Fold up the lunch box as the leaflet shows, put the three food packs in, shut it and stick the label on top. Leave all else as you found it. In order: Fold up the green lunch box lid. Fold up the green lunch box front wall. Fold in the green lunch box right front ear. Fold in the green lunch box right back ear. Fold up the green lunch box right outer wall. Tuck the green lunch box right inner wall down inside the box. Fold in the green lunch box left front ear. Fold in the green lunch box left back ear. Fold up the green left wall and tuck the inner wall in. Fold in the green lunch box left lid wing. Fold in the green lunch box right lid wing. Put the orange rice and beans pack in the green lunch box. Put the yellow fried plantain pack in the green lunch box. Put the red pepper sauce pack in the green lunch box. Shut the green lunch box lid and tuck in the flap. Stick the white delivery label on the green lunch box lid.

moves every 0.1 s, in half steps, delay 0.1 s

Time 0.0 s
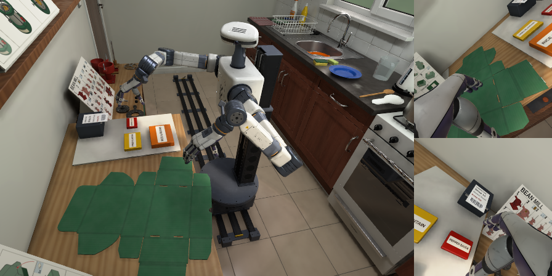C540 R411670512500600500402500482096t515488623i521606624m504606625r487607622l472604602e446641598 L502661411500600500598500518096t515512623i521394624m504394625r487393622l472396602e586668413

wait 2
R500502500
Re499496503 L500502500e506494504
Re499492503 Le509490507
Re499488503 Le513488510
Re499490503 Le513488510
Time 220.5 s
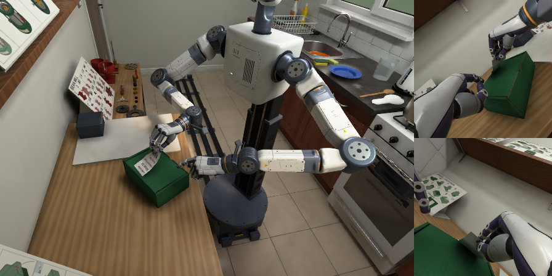C540 R458666420448567448451426453000t516543623i521553625m501550625r489545619l473549610e451645528 L494672393455589504589545492000t533422594i529390622m505460564r490462559l478463554e619626378

L496496495
Rt496527485m504487491
hold
hold
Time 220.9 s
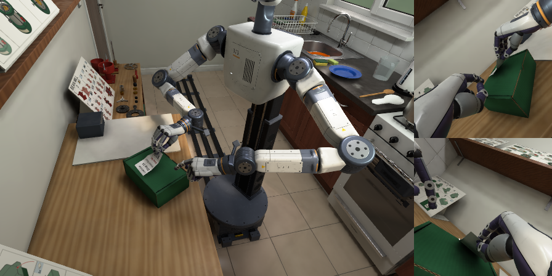C540 R459667421446566447452424455000t516543623i521553625m502550625r489545619l473549610e452647529 L493672391456590504589544490000t533422594i529390622m505460564r490462559l478463554e615623376

Ri498479489m503488492
L499500502
L499500502
hold
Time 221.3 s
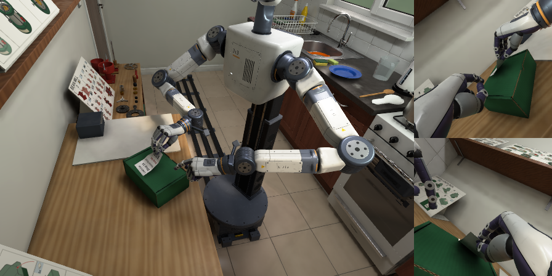C540 R459667421447566447452425455000t516543623i522553625m502551624r489546619l473549610e452647529 L493672391456590505589544490000t533422594i529390622m505460564r490462559l478463554e615623376

hold
R502508504498498503500 L469502511499500497500
R506514506494498506500 L437504523500502493500
R506520509494498506500 L418506530500502493500
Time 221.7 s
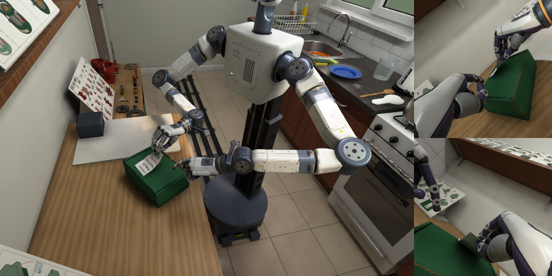C540 R459668421446564446454423455000t516543623i522553625m502551624r489546619l473549610e452647529 L489672393457590505590543490000t533422594i529390622m505460564r490462559l478463554e613624376

R506520509494498506500 L418508527498502492500
R508520510493496507500 L420506527498502492500
R509518508491496506500t495527486m503487493 L422506528498502492500
L424508529498500492500
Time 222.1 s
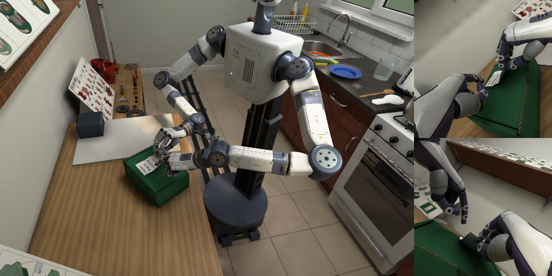C540 R461672423444559441458419458000t516543623i522553625m502551624r489546619l473549610e454649531 L473674399463593505592537488000t533422594i529390622m505460564r490462559l478463554e595633376

R502504501 L426512528498502492500
L446524520498502492500
L473534509498500492500
L492526502
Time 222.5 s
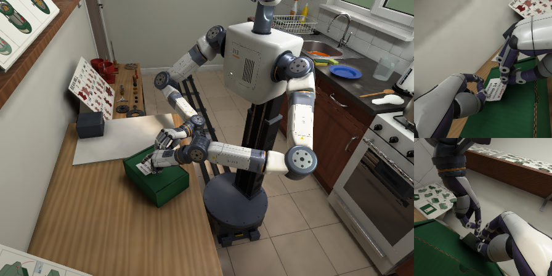C540 R461673423444557440459418460000t516543623i522553625m503551625r489546619l473549610e455650532 L460678403469595504594531487000t533422594i529390622m505460564r490462559l478463554e579636379

hold
L500500500500500500500
hold
hold
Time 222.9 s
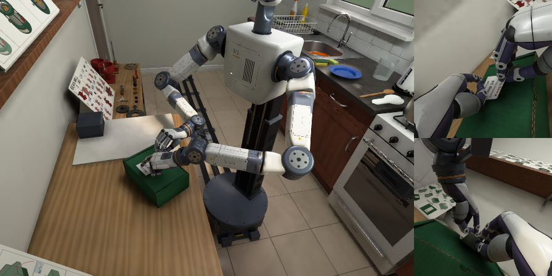C540 R461673423444558440459418460000t516543623i522553625m503551625r489546619l473549610e454650532 L460680403471596504595529487000t533422594i529390622m505460564r490462559l478463554e577638380

L500510500
L500520500
Rt494527485i498479489m502488493 L500524500
L498518499
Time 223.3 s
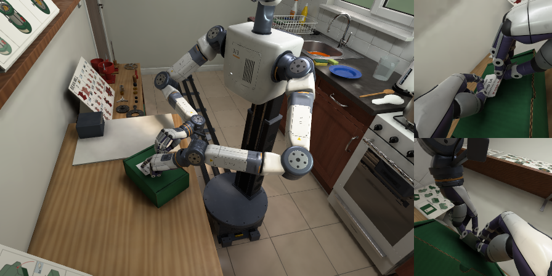C540 R461673423444558440459418460000t516543623i522552625m503551625r489546619l473549610e454650532 L460682404471596504595529487000t533422594i529390622m505460564r490462559l478463554e577638381

hold
hold
hold
Rt497514494i500489495m501493496
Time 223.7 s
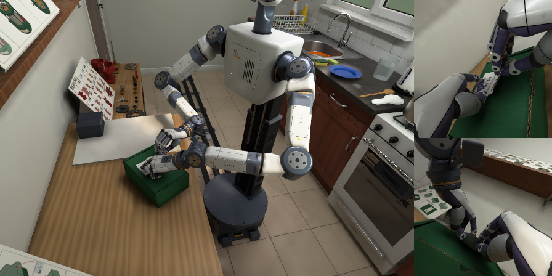C540 R461672423444557440459418460000t514543623i519553625m503551625r489546619l473549610e454650532 L459684403471595504595530487000t533422594i529389621m505460564r490462559l478463554e577639381

Rt501500500i501500500m500499500
Rt500498500i500502500m500502500r500502500l500502500 Li499500500
Rt500496500i500504500m500504500r500504500l500505500
Rt499490500i499510500m500509500r500512501l500511500 Li499501500
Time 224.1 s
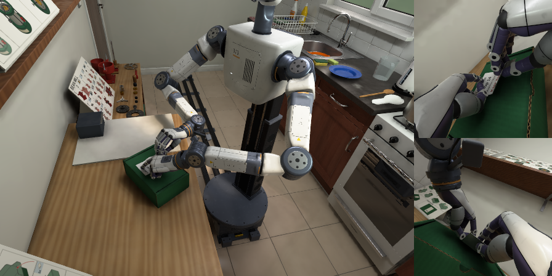C540 R461673423444557440459418459000t515541623i520554625m502553625r489547619l473550610e454650532 L459684403471595504595530487000t533422594i529389621m505460564r490462559l478463554e577639381

Rt499487501i500509501m501512500r500510501l499516501 Li500501500
Rt499487501i501506501m501508500r499510501l500511500 Li500502500
Rt499490500m501504500r499508501
Ri501500500r499506501l500502499
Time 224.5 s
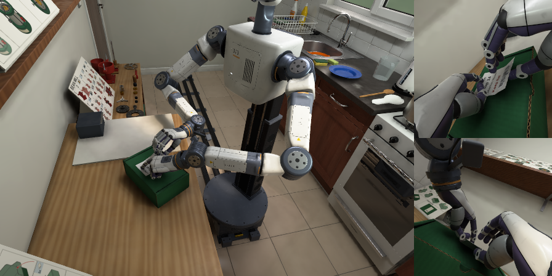C540 R461673423444558440459418460020t515528624i520563626m503563625r488559620l472565610e454650532 L459684403471596504595530487000t533422594i529389621m505460564r490462559l478463554e577639381

Rt499496500 Li500502501
Rt499499501 Li500503501
Rt499500501
Rt499502500
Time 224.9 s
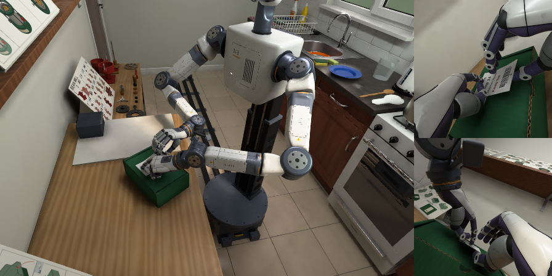C540 R461673423444557440459418460024t515524624i521563626m503564625r488564621l472566609e455650532 L459684403471596504595530487000t533422594i529390621m505460564r490462559l478463554e577639381

Rt499503500 Li499503501
Rt499503500
Rt499503500
Rt499503500
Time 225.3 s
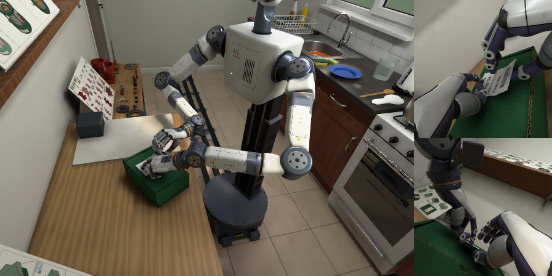C540 R461673423444558440459418460021t515527625i521563626m503564625r488564621l472566609e455650532 L459684403471596504595530487000t533422594i529391621m505460564r490462559l478463554e577639381

R502500501t499503500 Li499503502
R507500507
R515500514 Li500503501
R518500519e500502507 Li500502501
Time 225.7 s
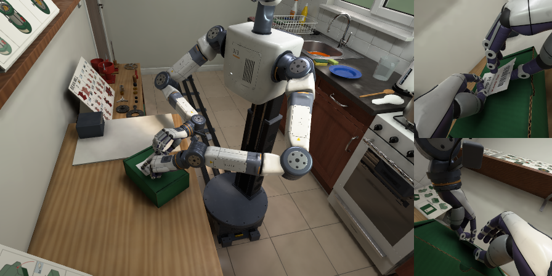C540 R462673424444557440459418460018t515530625i521563626m503564625r488564621l472566609e455650532 L459684403471595504595530487000t533422594i528391622m505460564r490462559l478463554e577639381

R520500520t500500499e500502507
R521500519e503504507
R520498520e502504511 Li499501500
R503478535e490490529
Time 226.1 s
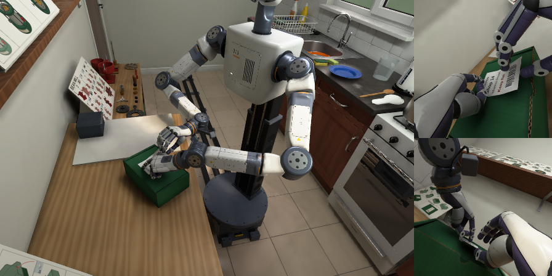C540 R466673428444558440459418460018t515530624i521563626m504564625r488564621l472566609e455651534 L459684403470595504595530487000t533422594i529391622m505460564r490462559l478463554e577639381

R483458556503500499500t500500501e475472553 L502502501i499500500
R457454565505502496500e466456571 L511502512
R439466563509502494500e465448575 L524502525i500501500
R427478557510502492500e469440576 L533502534
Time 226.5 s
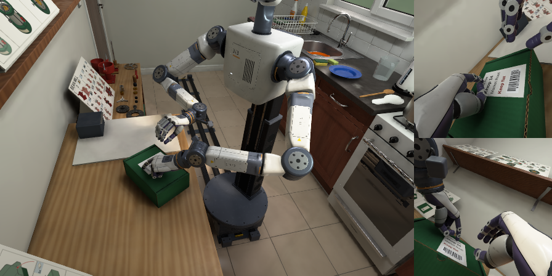C540 R461665439445560442457420458018t514530625i521563626m504564625r488564621l472566609e451646543 L461684405471596504595530487000t533422594i528389621m505460564r490462559l478463554e577639381

R422484554511504490500e472436575 L536504533
R421484551512504489500 L536504533
R424486550512504489500 L535504535
R448490535509502494500 L535502535
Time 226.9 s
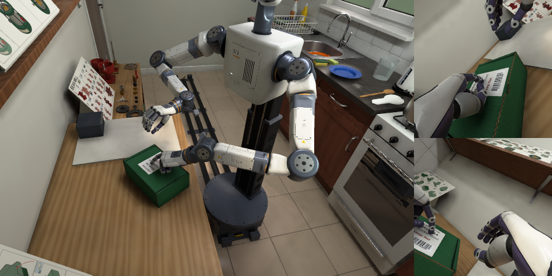C540 R444662452449569449450428452018t514530625i521563626m504564625r488564621l472566609e445631562 L469684413470595504595530487000t533422594i528390621m505460564r490462559l478463554e585643383

L533504534
L527504535i501502501
L517504535
R498502499 L492502531
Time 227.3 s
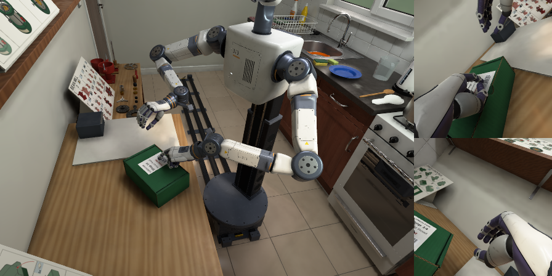C540 R442661453449571451450429451018t514530625i521563626m504564625r488564621l472566609e445628565 L475685420470595504595530487000t533422594i529389621m505460564r490462559l478463554e589646385

L465500517
L449500490i500502501
L446500465
L447500449
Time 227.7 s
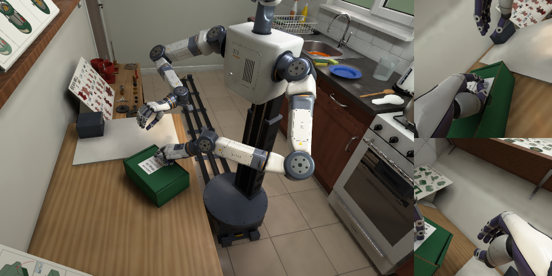C540 R441662454449570451449429451018t514530625i521563626m504564625r488564621l472566609e445628565 L466684419471595504595530487000t533422594i530390621m505460564r490462559l478463554e581646385

L447500446
L448500444
L454500446
L485500447i498502501
